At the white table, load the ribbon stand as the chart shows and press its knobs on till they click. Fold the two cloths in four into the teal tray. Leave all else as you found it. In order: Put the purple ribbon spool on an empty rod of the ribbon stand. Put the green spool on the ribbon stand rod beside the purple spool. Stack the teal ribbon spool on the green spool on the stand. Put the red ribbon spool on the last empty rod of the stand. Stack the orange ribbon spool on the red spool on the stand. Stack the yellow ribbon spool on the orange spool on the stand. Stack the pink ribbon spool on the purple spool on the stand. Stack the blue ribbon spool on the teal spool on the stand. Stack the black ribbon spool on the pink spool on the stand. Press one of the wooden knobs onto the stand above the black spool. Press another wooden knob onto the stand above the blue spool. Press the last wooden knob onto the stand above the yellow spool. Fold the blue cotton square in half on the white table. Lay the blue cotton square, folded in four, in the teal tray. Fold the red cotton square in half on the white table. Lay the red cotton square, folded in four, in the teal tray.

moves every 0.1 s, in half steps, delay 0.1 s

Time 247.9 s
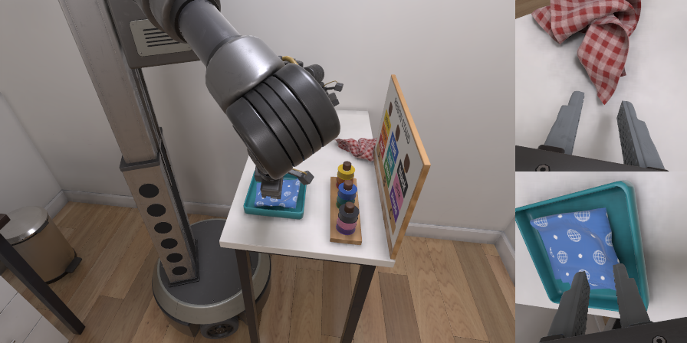C539 R500644406508591540482541411025e499543326 L558654494536582456423500436034e466599522

hold
L500502498
L500506496
L503510494
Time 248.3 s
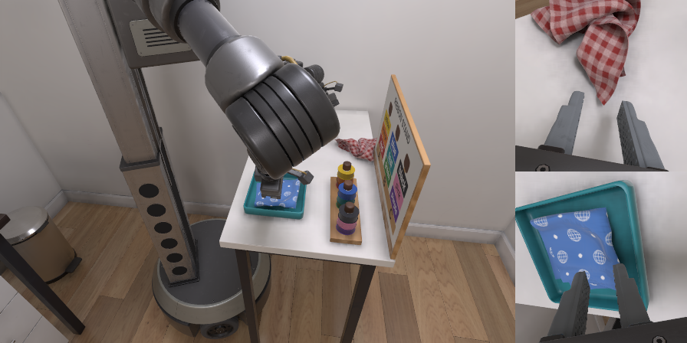C539 R500644406508591540482541411025e499543326 L558655494537582456423500436034e465599522

L503514494
L503516490
L505520489
L508520487500502498500
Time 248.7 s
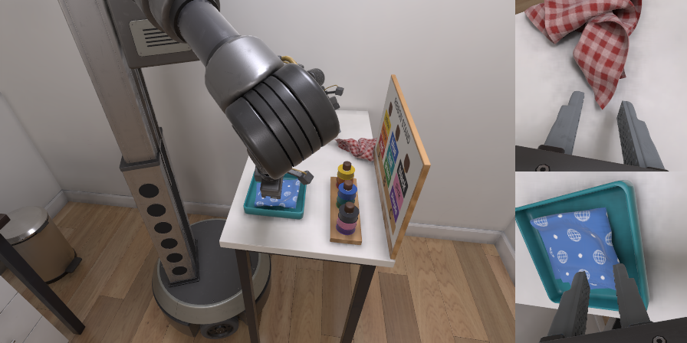C539 R500644406508591540482541411025e499542326 L559658492537582456423500436034e466599523

L507520489
L507518491500500500500
L507514493
L505510495
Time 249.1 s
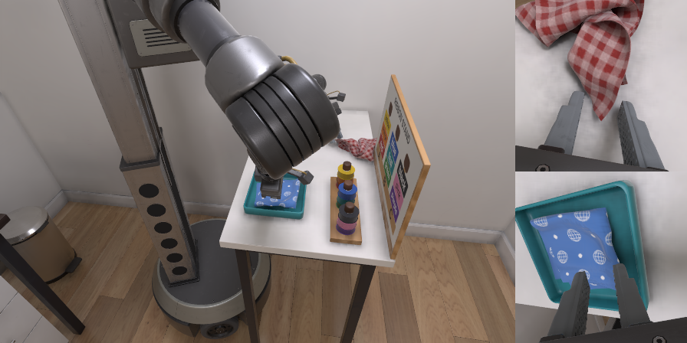C539 R500644406508591540482541411025e499542326 L560662490537582456423500436034e468598523

L502508496
L502504498
hold
hold
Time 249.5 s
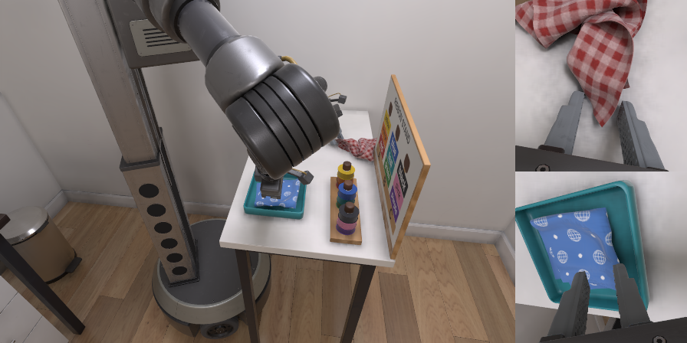C539 R500644406508591540482541411025e499543326 L561663489537582456423500436034e470597523

L500500500500500500488
hold
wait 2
L498498500500500500490
L498498500500500500490
